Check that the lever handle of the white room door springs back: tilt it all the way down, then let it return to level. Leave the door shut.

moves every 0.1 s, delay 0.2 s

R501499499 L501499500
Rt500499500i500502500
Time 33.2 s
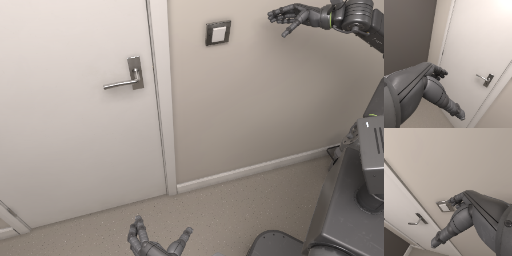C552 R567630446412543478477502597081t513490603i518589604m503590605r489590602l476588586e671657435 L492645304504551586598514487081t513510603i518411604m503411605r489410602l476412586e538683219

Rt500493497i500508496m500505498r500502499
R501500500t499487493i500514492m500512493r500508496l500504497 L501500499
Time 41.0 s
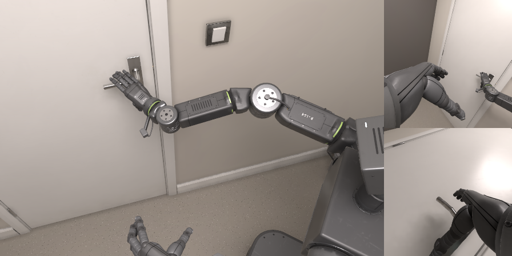C552 R454690430449556565444421524081t513469589i518610590m503611591r490611588l474606569e564669413 L492645304504551586598514487081t513510603i518411604m503411605r489410602l476412586e538683219

R527496469e507478500
R521497476e504482496
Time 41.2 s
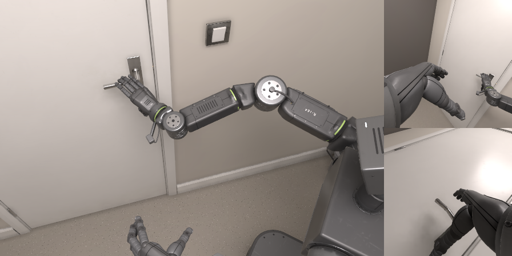C552 R459689423449556565444421524081t513469589i518610590m503611591r490611588l474606569e566665415 L492645304504551586598514487081t513510603i518411604m503411605r489410602l476412586e538683219

R515498483e502488496
R509499490e500492495
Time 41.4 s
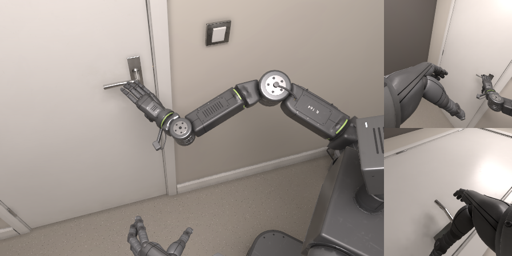C552 R464689418449556565444421524081t513469589i518610590m503611591r490611588l474606569e567661415 L492645304504551586598514487081t513510603i518411604m503411605r489410602l476412586e538683219

hold
R503499499
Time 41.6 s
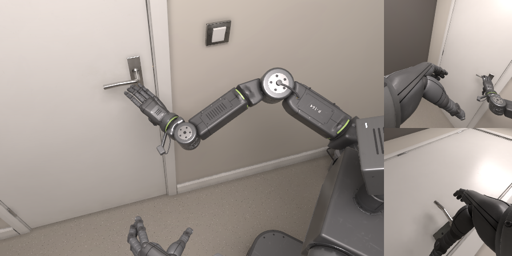C552 R466688415449556565444421524081t513469589i518610590m503611591r490611588l474606569e567659414 L492645304504551586598514487081t513510603i518411604m503411605r489410602l476412586e538683219

hold
hold
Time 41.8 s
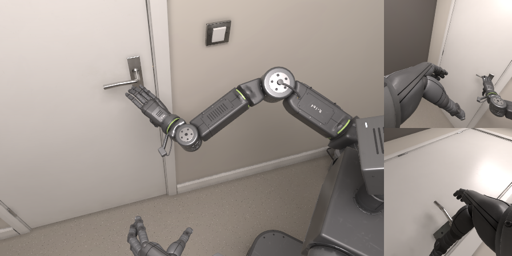C552 R467688414449556565444421525081t513469589i518610590m503611591r490611588l474606569e567659414 L492645304504551586598514487081t513510603i518411604m503411605r489410602l476412586e538683219

hold
hold
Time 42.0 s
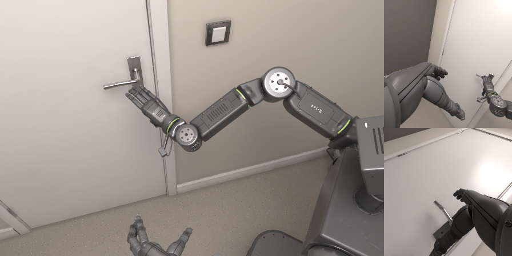C552 R467688414449557565444421525081t513469589i518610590m503611591r490611588l474606569e567659414 L492645304504551586598514487081t513510603i518411604m503411605r489410602l476412586e538683219

hold
R502499500
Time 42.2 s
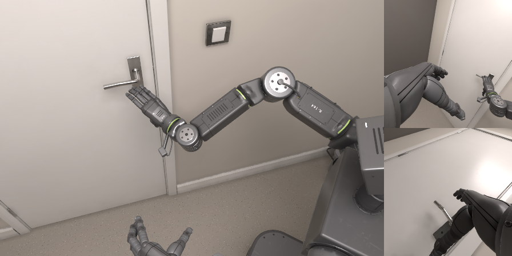C552 R467688414449557565444421525081t513469589i518610590m503611591r490611588l474606569e567659414 L492645304504551586598514487081t513510603i518411604m503411605r489410602l476412586e538683219

hold
hold
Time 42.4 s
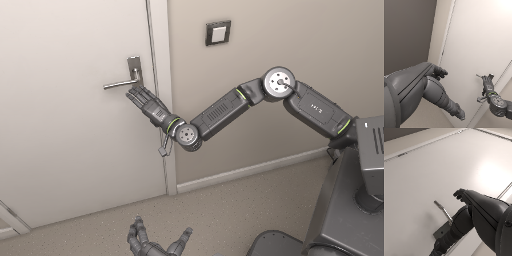C552 R467688414449557565444421525081t513469589i518610590m503611591r490611588l474606569e567659414 L492645304504551586598514487081t513510603i518411604m503411605r489410602l476412586e538683219

R502499501
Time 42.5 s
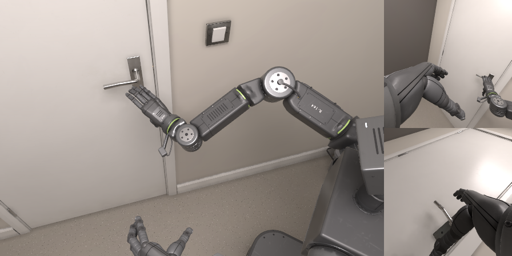C552 R467688414449557565443421525081t513469589i518610590m503611591r490611588l474606569e567659414 L492645304504551586598514487081t513510603i518411604m503411605r489410602l476412586e538683219

done
